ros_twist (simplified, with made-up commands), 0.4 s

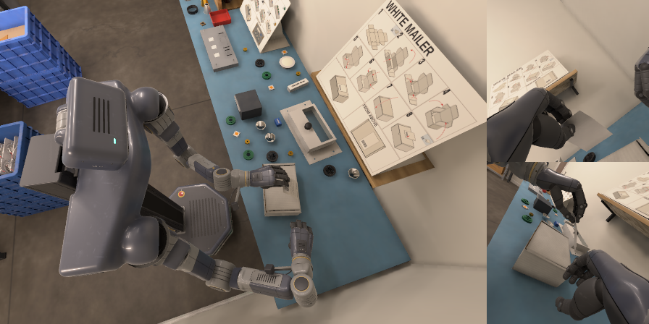R 518 -227 917, 9 30 -95, 27 91 31, 31, tips 15 24 125, 21 70 125, 4 70 125, -12 71 121, -28 73 109. L 513 -54 991, 81 -10 -57, -57 7 -82, 0, tips 15 -43 123, 21 -54 124, 4 -54 124, -13 -51 120, -27 -54 109. Base. Camera 341 -281 1824, 3 38 -93, 99 -14 -2

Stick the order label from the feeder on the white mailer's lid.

right_twist: {linear: {x: 0.002, y: 0.003, z: 0.000}, angular: {x: -0.01, y: 0.00, z: 0.01}}
right_gripper: {position: 0.031}
right_thumb: {thumb_x: 0.000, thumb_y: 0.000, thumb_z: 0.000}
right_index: {index_x: 0.000, index_y: 0.000, index_z: 0.000}
right_middle: {middle_x: 0.000, middle_y: 0.000, middle_z: 0.000}
right_ring: {ring_x: 0.000, ring_y: 0.000, ring_z: 0.000}
right_little: {little_x: 0.000, little_y: 0.000, little_z: 0.000}
left_twist: {linear: {x: -0.031, y: 0.003, z: -0.071}, angular: {x: -0.01, y: -0.01, z: 0.00}}
left_gripper: {position: 0.000}
left_thumb: {thumb_x: 0.000, thumb_y: 0.000, thumb_z: 0.000}
left_index: {index_x: 0.000, index_y: 0.000, index_z: 0.000}
left_middle: {middle_x: 0.000, middle_y: 0.000, middle_z: 0.000}
left_ring: {ring_x: 0.000, ring_y: 0.000, ring_z: 0.000}
left_little: {little_x: 0.000, little_y: 0.000, little_z: 0.000}
cmd_vel: {linear: {x: 0.000, y: 0.000}, angular: {z: 0.000}}
